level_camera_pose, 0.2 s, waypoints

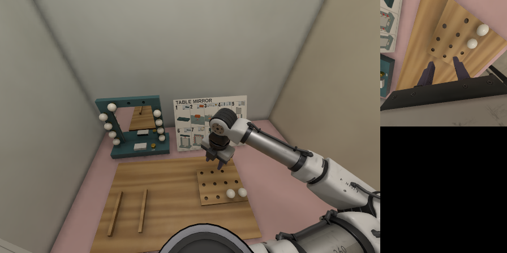R 97 488 323, 0 100 4, 74 3 -67, 46. Base. Head 15 42. Camera 668, 0 67 74, 100 0 0
R524622331500600504574503433046 B500500500 E500500

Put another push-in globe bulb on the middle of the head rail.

R533629323496600493578498437046
